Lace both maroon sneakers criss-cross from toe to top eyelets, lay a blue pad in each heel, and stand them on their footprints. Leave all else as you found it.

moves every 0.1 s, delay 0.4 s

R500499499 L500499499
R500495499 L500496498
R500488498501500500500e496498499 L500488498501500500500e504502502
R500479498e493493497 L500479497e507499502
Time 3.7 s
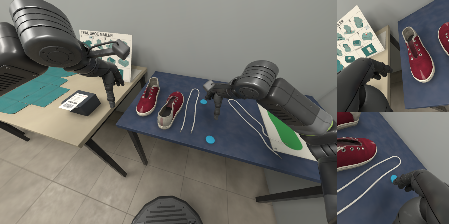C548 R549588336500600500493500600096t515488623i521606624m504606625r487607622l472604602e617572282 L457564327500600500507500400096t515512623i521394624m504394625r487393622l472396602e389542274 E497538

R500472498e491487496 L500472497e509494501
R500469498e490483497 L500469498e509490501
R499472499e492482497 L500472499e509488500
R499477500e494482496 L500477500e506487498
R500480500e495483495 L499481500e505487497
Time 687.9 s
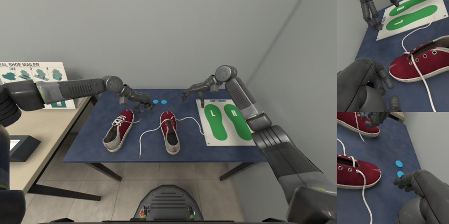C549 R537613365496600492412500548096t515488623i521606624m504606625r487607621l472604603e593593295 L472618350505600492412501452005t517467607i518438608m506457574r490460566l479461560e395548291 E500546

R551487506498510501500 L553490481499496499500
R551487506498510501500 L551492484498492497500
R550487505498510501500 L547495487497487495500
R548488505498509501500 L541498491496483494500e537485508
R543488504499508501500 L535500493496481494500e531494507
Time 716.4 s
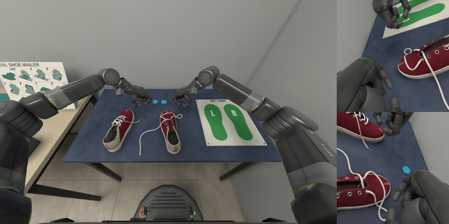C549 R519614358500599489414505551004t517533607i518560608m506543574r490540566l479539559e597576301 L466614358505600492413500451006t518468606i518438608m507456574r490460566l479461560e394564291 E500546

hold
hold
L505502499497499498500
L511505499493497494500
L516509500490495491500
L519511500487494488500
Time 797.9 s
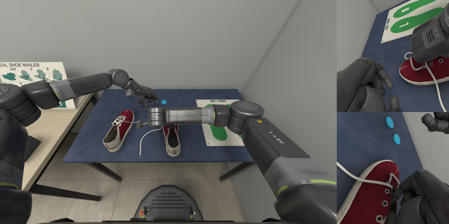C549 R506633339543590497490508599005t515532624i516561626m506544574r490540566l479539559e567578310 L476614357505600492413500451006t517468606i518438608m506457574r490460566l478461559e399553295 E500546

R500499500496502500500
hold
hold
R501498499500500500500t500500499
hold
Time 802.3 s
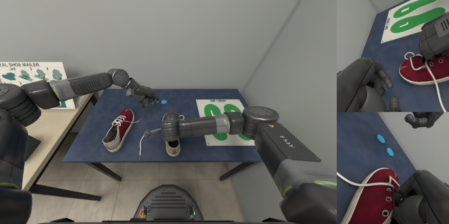C549 R506635339522596517484486598000t513542625i516553626m506544574r490540566l479539559e579580307 L476614357504600492413500451006t517468606i518438608m506457574r490460566l478461559e399553295 E500546

Rt502511497i501493497m500500497r500500497
Rt502512497i501493498m500500497r500501497l501501498
Rt503513496i502491497m500500497l500501498
Rt503514496m500500497r500501498
Rt503514496i502489496m500500497r500501498l500500498
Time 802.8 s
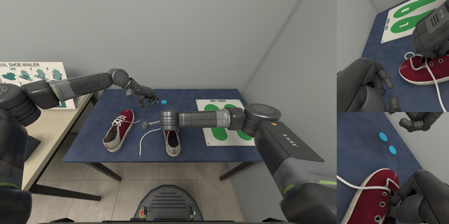C549 R505631339520598507486496599000t513540626i517550625m506544572r490540564l479539558e579578307 L476614357505600492413500451006t517468606i518438608m506457574r490460566l478461559e399553295 E500546

Rm500500497r500501497l500501498
hold
Rm500501498l500501498
Rr500501499
hold
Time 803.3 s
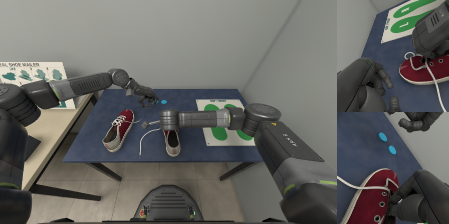C549 R505631339520598507486496599000t513542626i518551626m506544567r490541560l479540554e579578307 L476614357505600492413500451006t517468606i518438608m506457574r490460566l478461559e399553295 E500546

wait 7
R502496499499500502500
R502493499499500503500
R503492499499500505500
R502492499499500505500
R502492499499500506500
R502492499500500505500t502505499i499500500
R502495499500500503500t501500499m500499504r500499503l501499503
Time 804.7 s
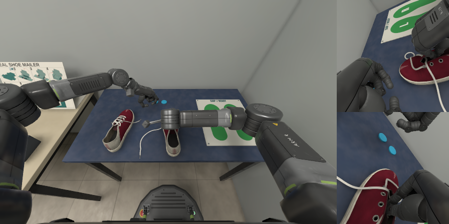C549 R506630339518598506486497599000t513542626i518551626m506545565r490543558l478541552e580578307 L476614357505600492413500451006t517468606i518438608m506457574r490460566l478461559e399553295 E500546

Ri499500500m500499506r500498505l501498505
Rm500499507r500498506l500498505
Rt502504498i501496499l500499504
Rt502506498i501495499m500500501l500500501
Rr500500499
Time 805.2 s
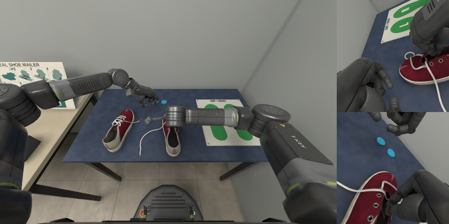C549 R506627339510599505486497599000t513542626i517553626m506544565r490542558l478541552e584578306 L476614357504600492413500451006t517468606i518438608m506457574r490460566l478461559e399553295 E500546

Rm500500498l500501499
Rm500500498r500501498l500501498
R501499499499501501500m500500498
R501499500496503503500m500500498r500501498
R502500501494504504500
R502500501493504504500l501500499
R502499501495503503500t501505498
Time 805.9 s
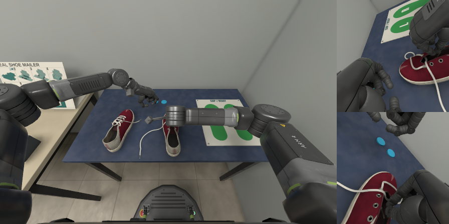C549 R506627339510599505486497599000t513541625i517552626m506543570r490541563l478540557e584578306 L476614357504600492413500451006t517468606i518438608m506457574r490460566l478461559e399553295 E500546

hold
hold
hold
Rt502504499i501499500
Rt501492501i499512502
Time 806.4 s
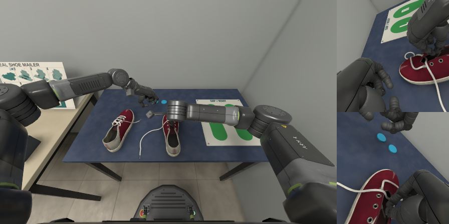C549 R506627340505600495492505600000t513541625i517552626m506543568r491541561l479540555e585579306 L476614357504600492413500451006t517468606i518438608m506457574r490460566l478461559e399553295 E500546

Rt499472503i498532503m500500502r499499501l500500501
Rt500462502i498543500m500500505r499500502l500500502
Rt501459499i499541497m500500505l500499503
Rt502471496m500500502r500500502l500498503
Rt501481496i500515496m500500502r500500502l500499503
Rr500500502
Rt500496499i500505498r500500502
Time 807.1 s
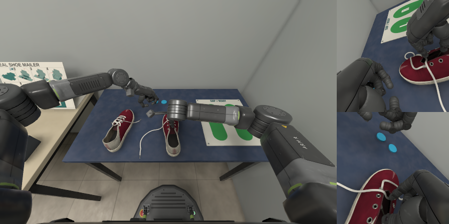C549 R506627340505600495492505600028t513518627i515579629m506543571r490541562l479540556e585579306 L476614357504600492413500451006t517468606i518438608m506457574r490460566l478461559e399553295 E500546

Rt500505501i500495501r500499502
Rt500512502i500489502
Rt500514502i499488501
Rt500512501
Ri500498498
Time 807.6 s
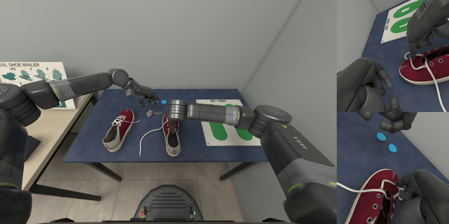C549 R506627340505600495492505600072t515487623i515605624m506543574r490541565l478539560e585579306 L476614357504600492413500451006t517468606i518438608m506457574r490460566l478461559e399553295 E500546

Ri500495491
Rt500500497i500491486
Rt500504493i501490483
Rt501509486i502491489
Rt501510484i502490495
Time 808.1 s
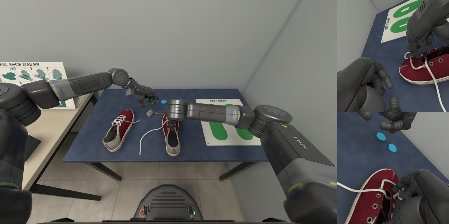C549 R506627340505600495492505600047t515504626i515590626m506543575r490540566l478539560e585579306 L476614357504600492413500451006t517468606i518438608m506457574r490460566l478461559e399553295 E500546

Rt501509488i502490499
Rt501511494i501488500
Rt501511498i501493500
Rt501511499i500495500
Ri500497500
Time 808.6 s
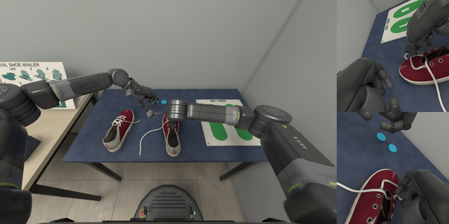C549 R506627340505600495492505600031t516513613i517574608m506543575r490540566l478539560e585579306 L476614357504600492413500451006t517468606i518438608m506457574r490460566l478461559e399553295 E500546

Rt500506500
Rt499498500
Rt500496500
Rt500502500
hold
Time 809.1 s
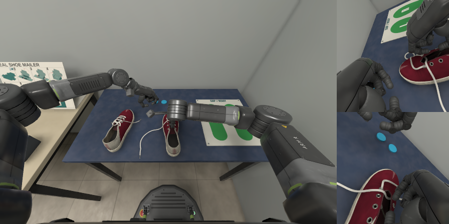C549 R506627340505600495492505600010t517528607i518563608m506543575r490540566l478539560e585579306 L476614357504600492413500451006t517468606i518438608m506457574r490460566l478461559e399553295 E500546

hold
Rt500500499i500498499m500500499
Ri500499500m499500500
Rt500500499i500499499
Rt501503499i501497499m500500498r500500498l501500498
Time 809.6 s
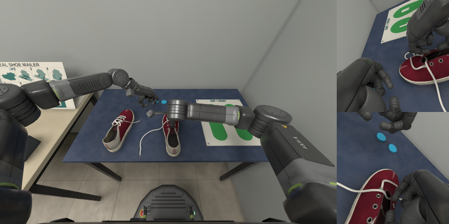C549 R506627340505600495492505600007t517530607i518562608m507543575r490540566l478539560e585579306 L476614357504600492413500451006t517468606i518438608m506457574r490460566l478461559e399553295 E500546

Rt501504499m500500497r500500497l501500497
Rt500500501i499501501m500500499r500500499l501500500
Rt500500501i499502501m500500502r500500502l500500501
R501505498r500500502
R501513498499501500500i500501500l500500501e500504499
R502518498499502500500e498506498
R501515498500504500500
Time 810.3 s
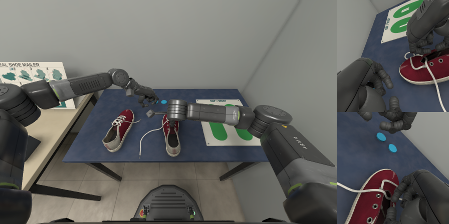C549 R506627340505600495492505600002t518534605i519559607m506543572r490540564l479539558e585579306 L476614357504600492413500451006t517468606i518438608m506457574r490460566l478461559e399553295 E500546

R501510498
R501504499501502499500
hold
R500498499500500500500
hold
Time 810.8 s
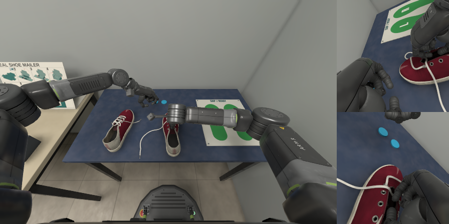C549 R506633339505600494495506600004t518533606i518561608m506543574r490540566l479539560e584581305 L476614357504600492413500451006t517468606i518438608m506457574r490460566l478461559e399553295 E500546

hold
R501502499
R501505499
R501507499
R501506499
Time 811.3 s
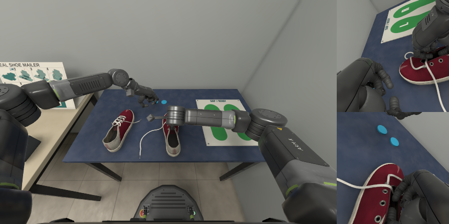C549 R506635339505600494497506600004t518533606i518561608m506543574r490540566l479539560e584582305 L476614357504600492413500451006t517468606i518438608m506457574r490460566l478461559e399553295 E500546

R501504498
hold
Rm500501502
hold
hold
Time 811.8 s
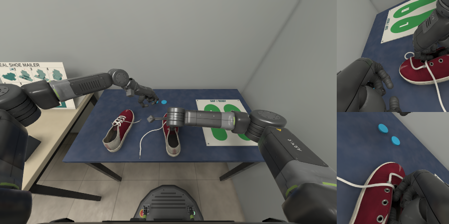C549 R506637339505600495496506600004t518533606i518561608m506543573r490540566l479539560e584583304 L476614357504600492413500451006t517468606i518438608m506457574r490460566l478461559e399553296 E500546

R502504498498501496500m500500503
R502504498496502494500
R501504498495502493500m500500504
R502504498495501494500
Ri499501501m500500504
R502503498498500498500
Rm499501504
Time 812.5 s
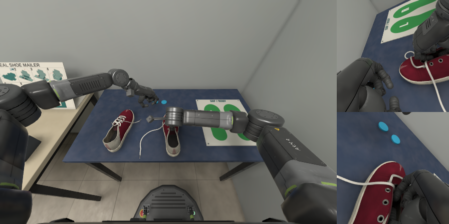C549 R507637339509599493497507600004t518533606i518561608m506544572r490540566l479539560e582583305 L476614358504600492413500451006t517468606i518438608m506457574r490460566l478461559e399554296 E500546

Rm499501504
hold
Ri500500499
R502503498m500501504
hold
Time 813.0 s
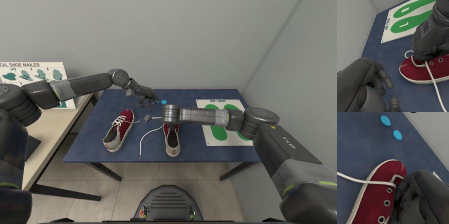C549 R507637339515598489499512599004t518533606i518561608m506543573r490540566l479539560e579582306 L476614358505600492413500451006t517468606i518438608m506457574r490460566l478461559e399554296 E500546

Rm500501505
hold
hold
hold
Ri500499500m500501503
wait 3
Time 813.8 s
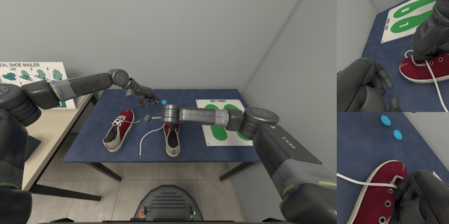C549 R507637339515598489499512599004t518533606i518562608m506543575r490540566l479539560e579582306 L476614358505600492413500451006t517468606i518438608m506457574r490460566l478461559e399554296 E500546

Rt500499500
Rm500501502
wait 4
Rm499501502
hold
Rt500503500i500497500m500500501
Rt500505500i501495500m500500501
Rm501500500
Ri500495500m500500501
Ri500495500m500500501
Rt500501500i501495500
